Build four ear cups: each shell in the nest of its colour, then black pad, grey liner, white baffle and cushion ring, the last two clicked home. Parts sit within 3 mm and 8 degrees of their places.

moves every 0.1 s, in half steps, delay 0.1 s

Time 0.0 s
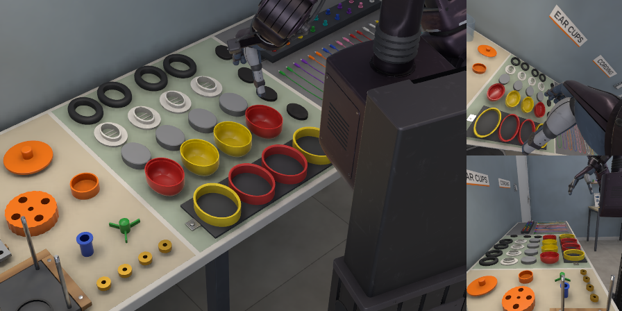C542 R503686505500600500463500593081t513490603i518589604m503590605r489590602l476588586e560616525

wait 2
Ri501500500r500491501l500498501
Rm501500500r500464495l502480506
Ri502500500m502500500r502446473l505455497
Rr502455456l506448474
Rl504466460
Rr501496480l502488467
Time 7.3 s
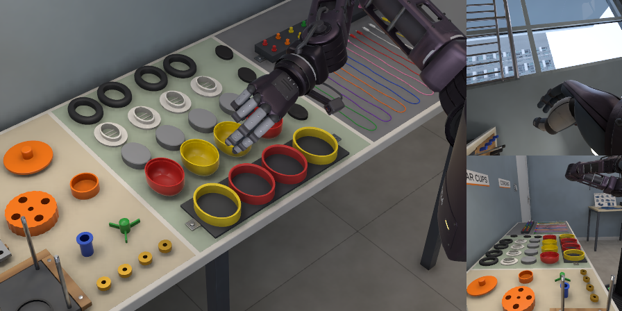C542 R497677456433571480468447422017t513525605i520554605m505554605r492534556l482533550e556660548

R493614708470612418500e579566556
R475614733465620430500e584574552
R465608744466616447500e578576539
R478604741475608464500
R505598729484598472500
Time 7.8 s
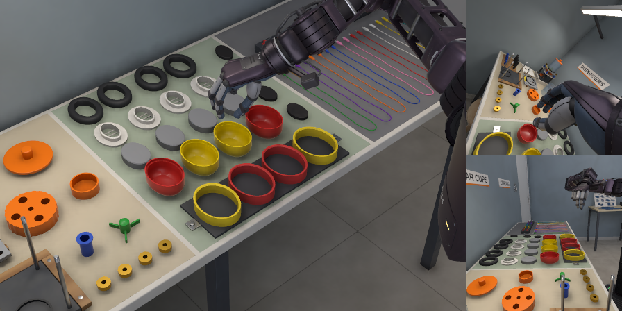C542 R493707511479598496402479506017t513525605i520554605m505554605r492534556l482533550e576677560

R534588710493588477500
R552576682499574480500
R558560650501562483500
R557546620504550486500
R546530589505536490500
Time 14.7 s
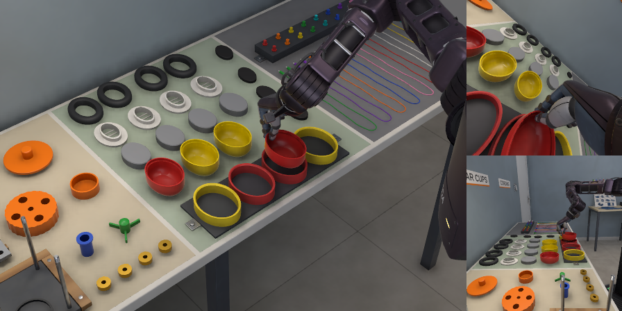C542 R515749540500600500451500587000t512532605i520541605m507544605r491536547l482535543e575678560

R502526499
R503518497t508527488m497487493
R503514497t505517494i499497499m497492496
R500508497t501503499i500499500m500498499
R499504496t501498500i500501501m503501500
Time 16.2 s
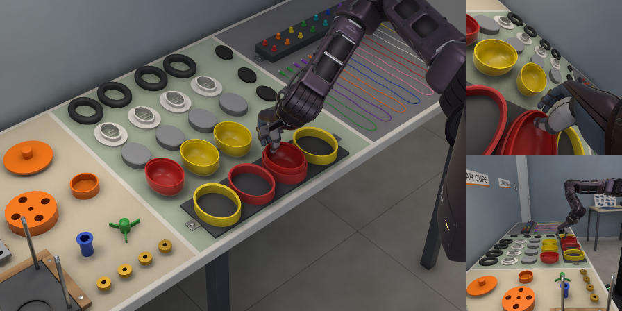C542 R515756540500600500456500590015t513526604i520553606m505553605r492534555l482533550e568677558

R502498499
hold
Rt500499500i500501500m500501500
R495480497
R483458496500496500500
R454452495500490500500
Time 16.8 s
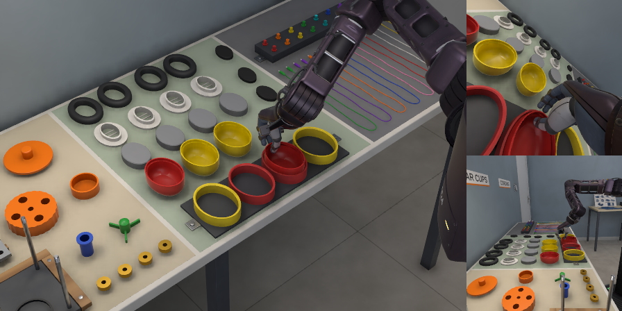C542 R515755540500600500456500590016t513525604i520554606m505554605r492534555l482533550e568676558

R421462496500486500500e462472483
R400476496500482500500e443474473
R391486495500482500500e437492469
R393496494500482500500e439504468
R395502494500482503500e442518468
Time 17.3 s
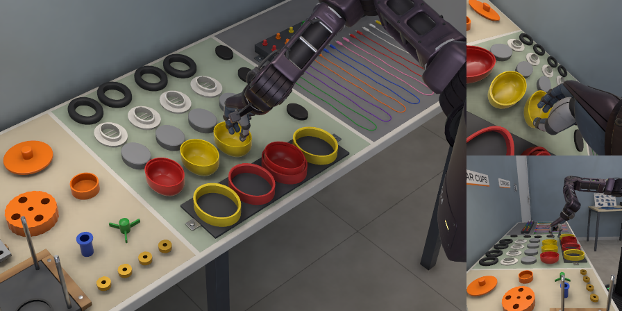C542 R493746539501600500444501583017t513525604i520554606m505554605r492534555l482533550e556672551

R410506495500484503500e449524470
R434508496501488502500
R461504497501492502500
hold
hold
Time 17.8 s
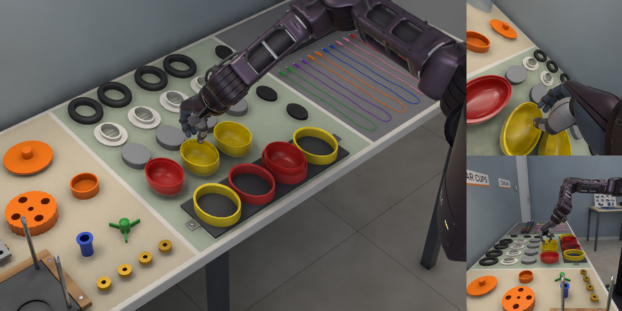C542 R475748538500600500436500577017t513525604i520554606m505554605r492534555l482533550e547675546

hold
R502500499
hold
R492506509
R481512524e497524500
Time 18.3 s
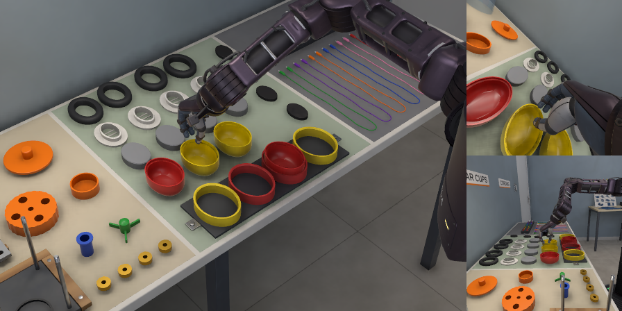C542 R475748538500600500436500576017t513525604i520554606m505554605r492534555l482533550e547675546

R478522527
R482532523
R491532511
R497530503t500503500i500495500m500496500
R500522497t500504500i500494500m500495500
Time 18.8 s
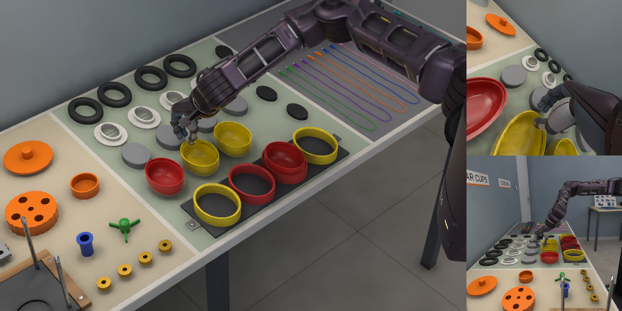C542 R471755544500600500436500577017t513525604i520554606m505554605r492534555l482533550e545682544

R502514499i500494500m500494500
R502508499t500504500i500493499m500494499
Rt500504500i500493499m500494499
Rt500504500i500494500m500495500
Rt500504500m500496500
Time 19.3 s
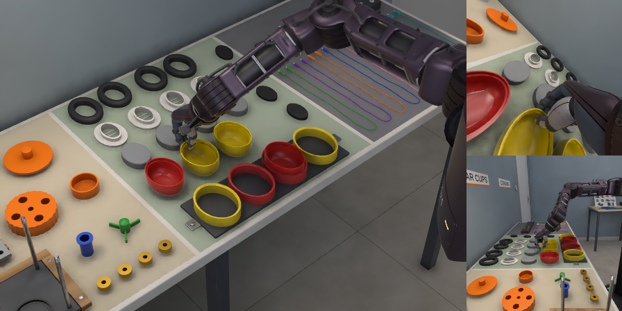C542 R471758544500600500436500577003t513530604i520545605m506546605r492534555l482533550e544683544

Rt501506498i499498499m500499499
Rt502514494i498494496m499495496r500500498l500500498
Rt503521490i497490494m499492494
R503492497r500500497
R503472495t503520492i497489495m499491496l501500498
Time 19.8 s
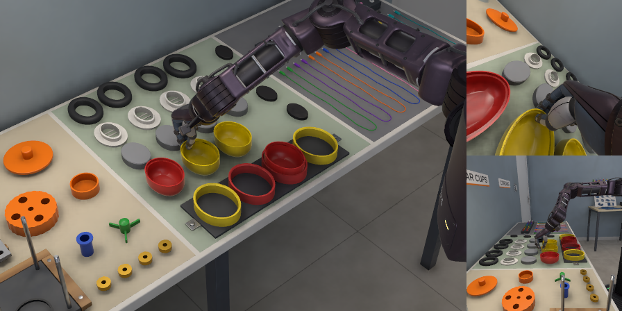C542 R471758544500600500436500577000t513532604i519544605m505544604r492534554l482533548e544683544

R506452485t502519492r500500498
R510440463500498500500i498488495r500500498l501500498
R516438439
R524448420r500500498l500500498e495470494
R526464407500498500500e484472484
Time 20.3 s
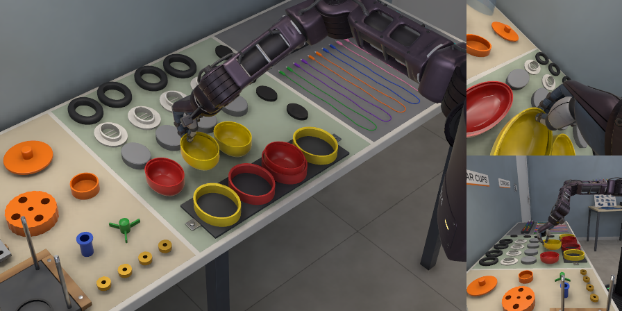C542 R473746535500600500435500576000t513533604i519544605m505543604r492534551l483533546e546676545

R527480401r500500498l500500498e476482478
R525492406499498498500e470482471
R522502424499498498500e473480471
R516508450e478490477
R509506474r500501499l500501500
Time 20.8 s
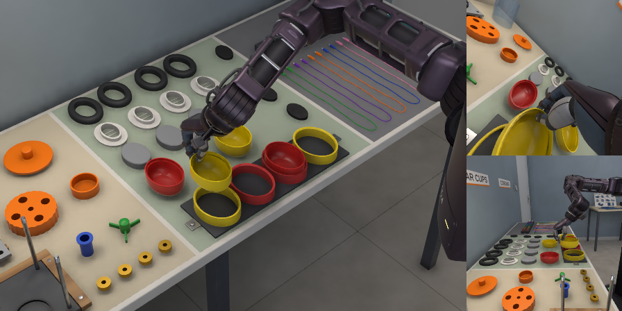C542 R479743514500600500434500575000t513533604i520544605m505543604r492534549l482533544e540672539

hold
hold
hold
R505516493500496500500
R508536491500494500500
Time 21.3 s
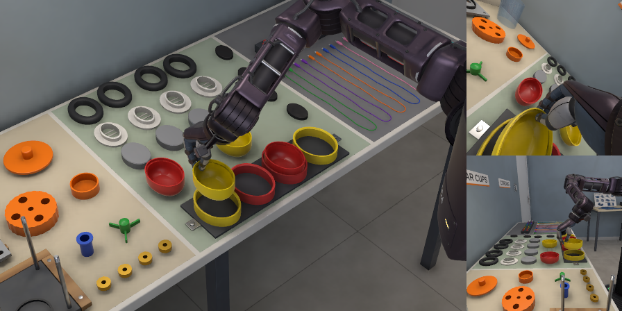C542 R479744512500600500434500575000t513533604i520544605m505543604r492534548l482534544e539672539

R508546491
R503542495
R500534497
R502528499t501515494i498491496m500494497r500501499l500501499
R502518499t500505498i499497499m500498499r500501500l500501500
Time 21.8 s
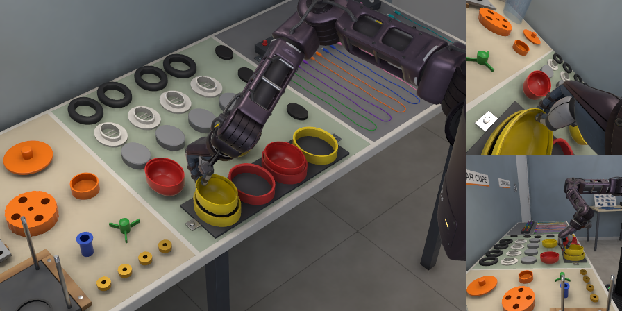C542 R480753511500600500432500573000t513533604i520544605m505543604r492534548l482534544e538677538

R502512499t500499500i500501500m500501500r500499500l500499500
Rt500497500i500503500m500503500r500499500l500499501e496500495
Rt500496500i500505500m500505500
Rt500494500i501510500m500509501r500500503l500499503
R502500499i500511500m500510501r500499503
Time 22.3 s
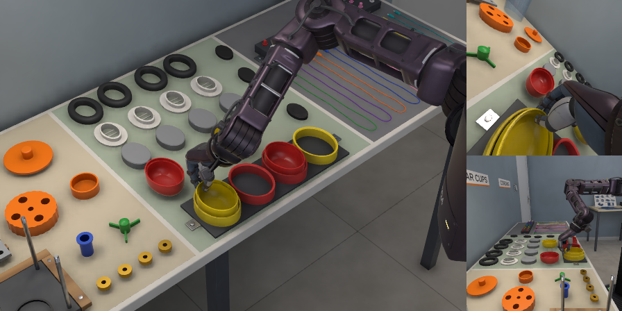C542 R480756511500600500432500573006t512529604i519547605m505546604r492534548l482534544e537678537

Rt500498500i500506500m500510501r499501505
Ri500501500m500503500r500500504l500501503
R502494499t500499500i500499500l500500503
R499474498t500499500r500499502l500500502
R490452503r500500502
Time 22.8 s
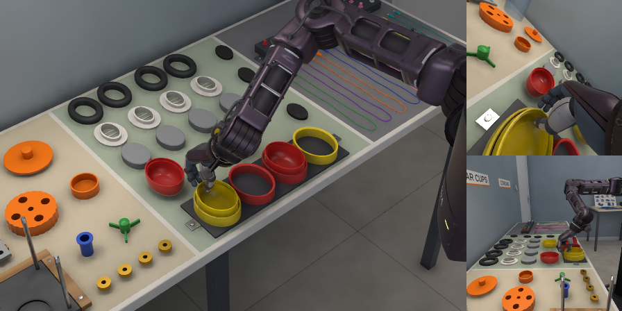C542 R480756511500600500432500573017t512525604i520554605m505555605r492534554l482533549e537678537

R464450520500502500500l501500501
R437460537502504499500e494480490
R420478544502504499500e481496477
R417490544501504502500e475506471
R430502538501504502500
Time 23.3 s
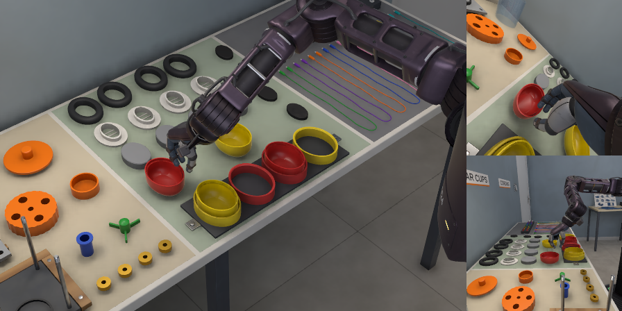C542 R467747518501600500433501575017t512524604i520554605m505555605r492534555l482533550e535675534

R451506529
R476504515
R493500504
hold
hold
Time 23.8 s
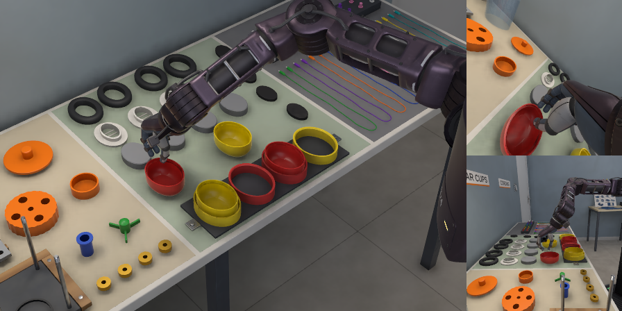C542 R458748524501600500434500575017t512524604i520554605m505555605r492534556l482533550e532677530

R502500499
R495504507
R483510520500502500500
R477520525
R480528522
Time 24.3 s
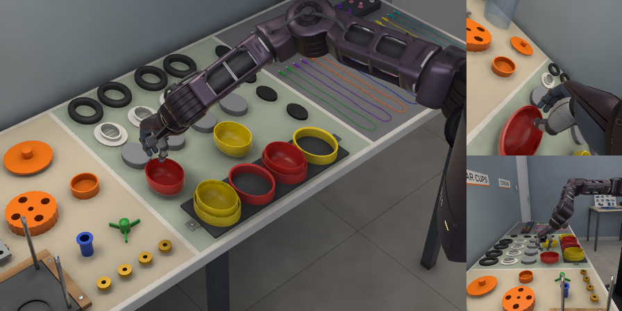C542 R456749526501600500435501576017t512524604i520554605m505555605r492534556l482533550e531680529

R488532513
R497530505
R500524500t500504500i500496500m501496500
R503518497
R502510499i500496500m500496500
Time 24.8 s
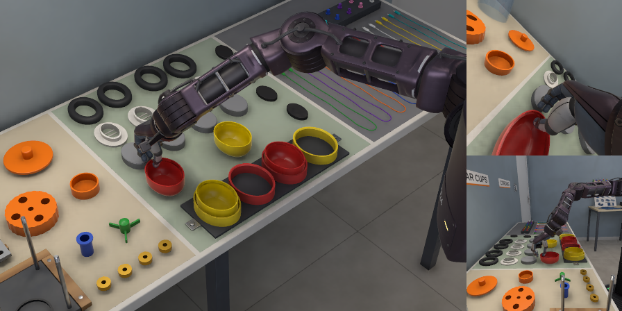C542 R453756529501600500435501576016t512525604i520553605m505554605r492534556l482533550e529685527

Rt500503500i500495500m500496500
Rt500503500m500496500
Rt500503500i500495500m500496500
Rt500503500i500495500m500495500
Rt500504500i500495500m500495500
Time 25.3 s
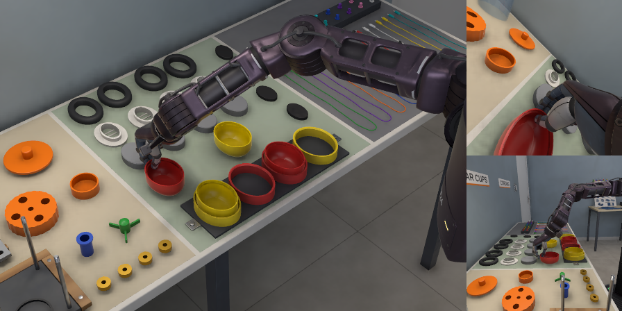C542 R453758529500600500435500576004t513530604i520547605m505547605r492534556l482533550e529686527

Rt500502500i500499500m500495500
R502494496t501507497i499496498m500498498r500500499
R503478497t502516493i498493496m499495496r500500497l500500498
R509458498t503522490i497490495m499492494
R529440497e524452532
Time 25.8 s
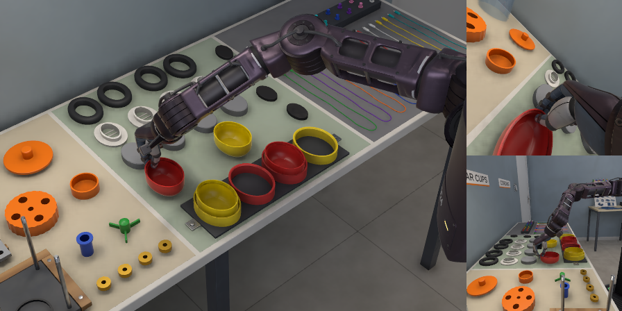C542 R454756529501600500435500576000t513532604i520544605m505544604r492534554l482533549e530683528

R554432496i497490496r500500498l501500498e539442549
R579440494500498500500r500500498e553446560
R594454494r500500498l500500498e566458565
R603470494e567470561
R607480493i499489495r500500498l500500498e570482558
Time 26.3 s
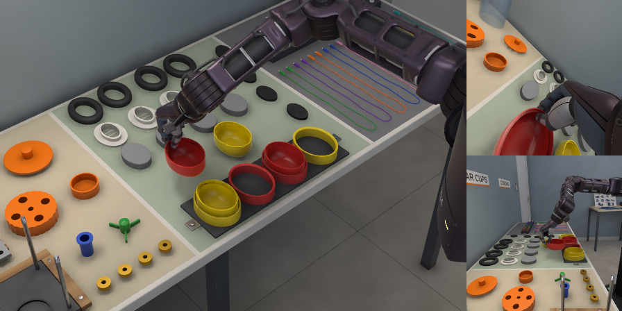C542 R470742528500600500434500575000t513533604i518544605m506544604r492534551l482533546e543672542

R609494492e568494553
R603506492500498500500e566502547
R586514493r500501498l500501499
R563516494
R533510496
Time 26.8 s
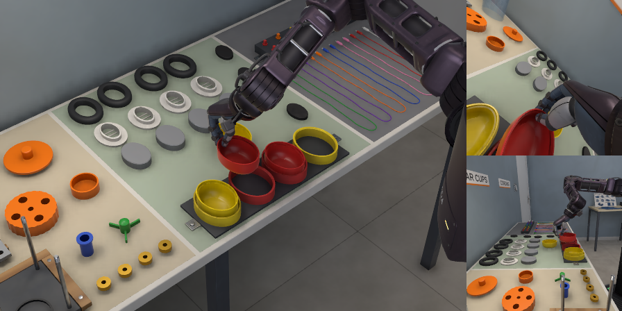C542 R494742527499600500433499575000t513533604i521543605m506544604r492534549l482534544e557672552

R513506497
Ri497491496r499501499l500501499
R502500499499500498500
R502498499
hold
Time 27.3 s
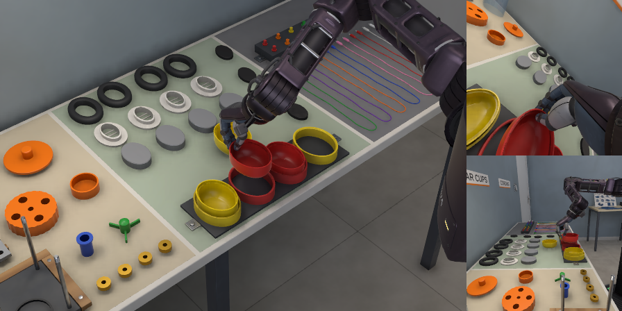C542 R496744527500600500434500575000t513533604i521543605m506544604r491535547l482535543e558673553

R503508495500502500500
R507526489500508500500
R508540488502510499500
R506544492
R502540496500502500500
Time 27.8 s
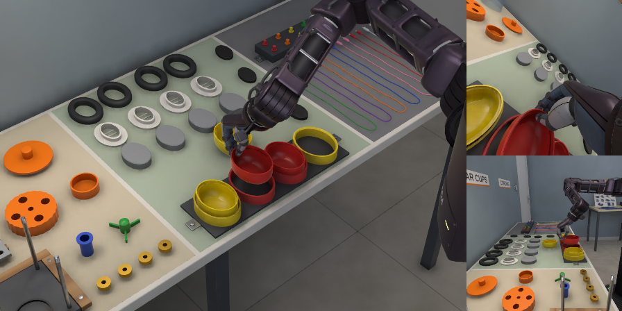C542 R498749525500600500437500578000t513533604i521543605m506544604r491535547l482535543e554676551

R502532499
R502524499t501510496i498495498m499496498e490504495
R503516497t500499500i500499500m500499500e495502497
R500508497t500498500i500502500m500502500
Rt500496500i500504500m501504500
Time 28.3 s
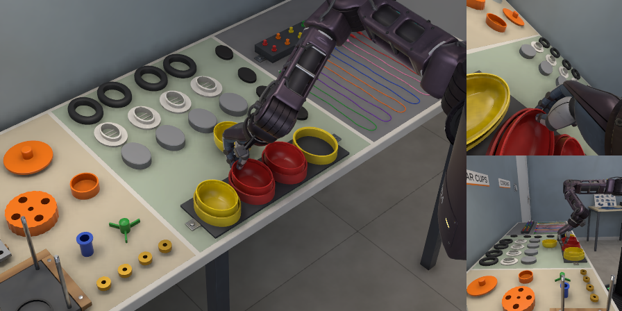C542 R498756525500600500437500578000t513531604i521543605m506545605r491535547l482535543e553678550

R502502499t500495500i502510500m500508500r500500501l500500501
Rt500493500i500511500r500498503l500499503
Rt500497500i500512500r500499505
R500496500t500498500i498504500m499505501l501498504
R500472503m499502501r500500502l500500503
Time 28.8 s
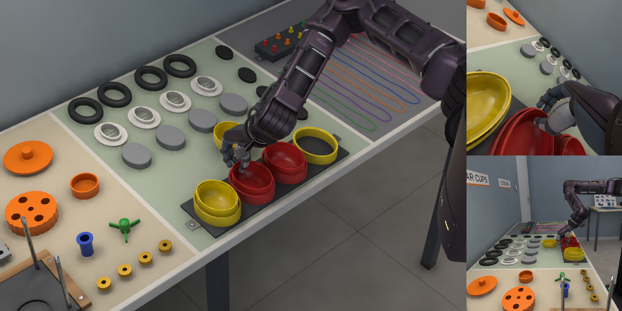C542 R498756525500600500437500578016t512525604i521554605m506552604r491534550l482534545e553678550

R499450514i499498501r500500502
R493448545500498500500l500500501
R485460578t500500501r500500502l500500501
R480480598500496500500r500500502
R482494602
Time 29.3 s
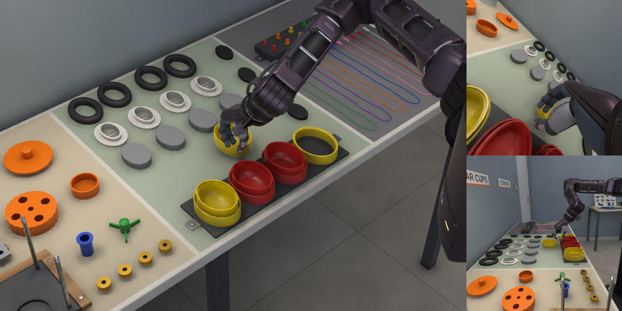C542 R496748534501600500437501577017t513524604i520554606m505554605r491534553l481534548e560675554

R486502583501498502500l501500501e534518516
R491504560501498502500r500500501e522522510
R494504534e514518507
Rl500499500
Rl500499500
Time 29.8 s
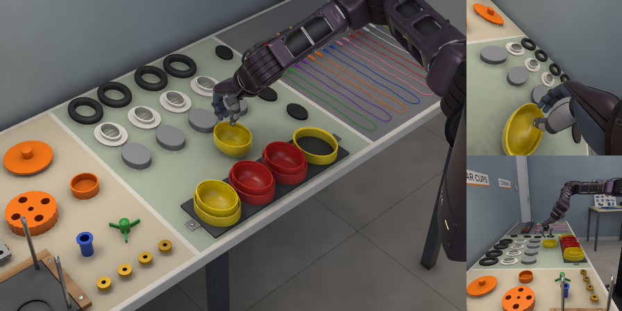C542 R493748553500600500435501576017t513524605i520554606m505554605r491534555l482534550e568679558

hold
hold
R489506512
R477516525
R475526526
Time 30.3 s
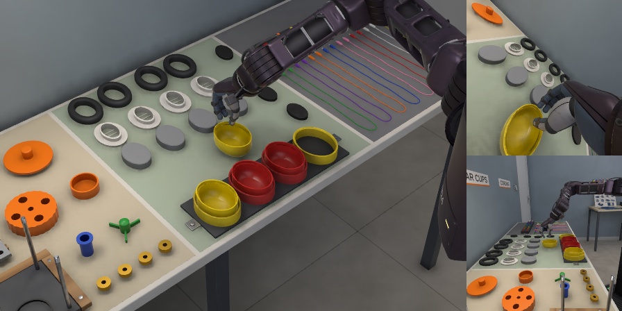C542 R492748554500600500435500576017t513524605i520554606m505554605r491534555l482533550e567679557

R483532517
R492532509
R498528501t500506500i500494500m500495500
R502520499
R502514499t500506500i500494500m500494500
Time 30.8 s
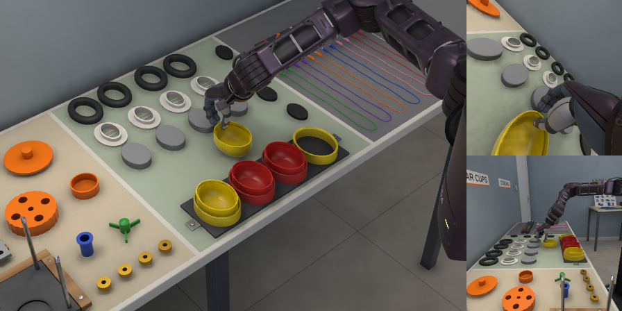C542 R488756558500600500435500576015t513525605i520553606m505553606r491534555l482533550e563682556

Rt500506500i500493500m500494500
Rt500506500i500494500m500494500
Rt500506499i500494499m500494499
Rt500506497i499495498m500498498
Rt501515494i498492497m500495497r500500498l500500499
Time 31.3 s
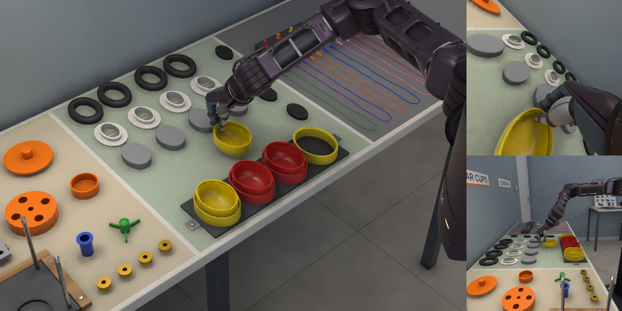C542 R488758558500600500435500576000t513532606i521544606m505545606r491534555l482533550e563683556

Rt503523489i497490495m499492494l501500498
Rt503523489i497489495m499490494r500500497
R503488497i496489495l501501498
R503468497r500500498l501500498
R516448497t504522490r500500498
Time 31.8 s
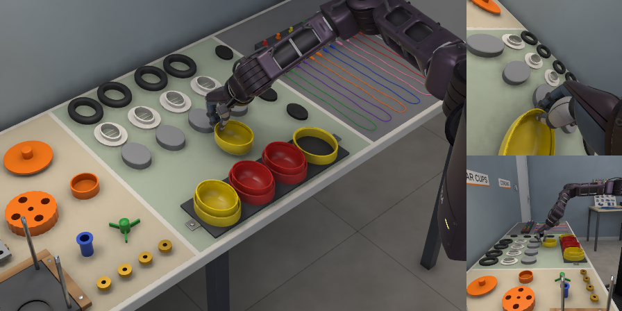C542 R488757558500600500435500576000t512534604i521544606m505545605r492534553l482533548e563683556

R539434496i497488495r500500498l500500498
R566436494
R587446494500498500500i498487494m499490495r500500498l500500498
R599462493
R604476493
